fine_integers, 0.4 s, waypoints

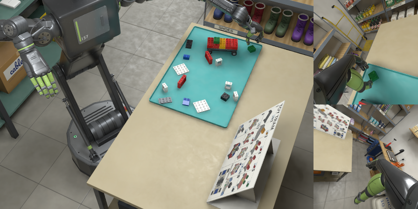R 369 -325 1263, 0 0 -100, 100 0 0, 96, tips 15 -12 123, 21 106 124, 4 106 125, -13 107 122, -28 104 102. L 399 752 890, 0 -1 -100, -22 -98 1, 38, tips 15 -20 124, 23 -73 125, 6 -74 125, -10 -40 66, -22 -39 59. Base. Camera 1391 -532 2323, -52 34 -78, 58 81 -3
36870,-32451,126269,-22225,-22186,1,9600,1498,-1206,12306,2111,10565,12424,396,10633,12532,-1253,10669,12162,-2814,10436,10223,39945,75174,89015,31089,-3481,2,3849,1532,-1986,12412,2342,-7302,12531,637,-7369,12476,-978,-3994,6604,-2164,-3941,5930,0,0,0

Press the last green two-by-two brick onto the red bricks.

36834,-32453,126269,-22228,-22190,-1,9600,1492,-1200,12307,2112,10562,12425,393,10631,12533,-1256,10666,12164,-2816,10434,10224,40169,75654,86903,31267,-3448,-71,3845,1463,-2007,12415,2339,-7336,12531,605,-7319,12482,-984,-4030,6546,-2146,-3941,5932,-2,-5,-5
